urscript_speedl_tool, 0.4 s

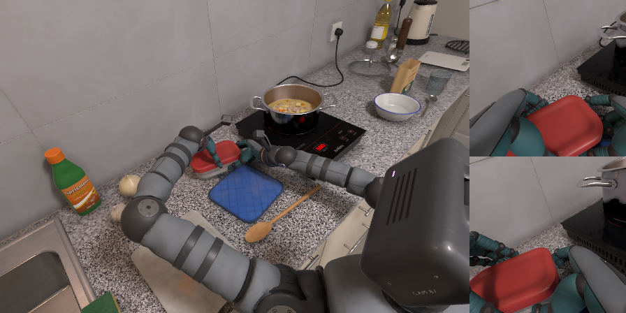R -51 609 679, -83 56 4, 5 0 100, 62, tips 14 7 124, 23 87 125, 6 83 125, -10 40 59, -21 40 54. L -108 569 666, 29 94 19, 38 7 -92, 93, tips 14 10 123, 21 -99 126, 4 -96 126, -13 -96 122, -27 -95 107. Camera 636, -5 66 75, 100 7 0

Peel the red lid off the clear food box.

speedl(in_tool([0.000, 0.001, 0.001, 0.00, 0.00, 0.00]), a=5) # right
rq_move(128) # right
set_thumb([0.002, 0.001, 0.000]) # right
set_index([0.000, 0.000, 0.000]) # right
set_middle([0.000, 0.000, 0.000]) # right
set_ring([0.000, 0.002, -0.004]) # right
set_little([-0.001, 0.003, -0.005]) # right
speedl(in_tool([0.002, -0.001, -0.013, 0.01, 0.15, 0.00]), a=5) # left
rq_move(49) # left
set_thumb([0.000, 0.000, 0.000]) # left
set_index([-0.002, -0.002, 0.000]) # left
set_middle([0.000, 0.000, 0.000]) # left
set_ring([0.000, 0.000, 0.000]) # left
set_little([0.000, 0.000, 0.000]) # left
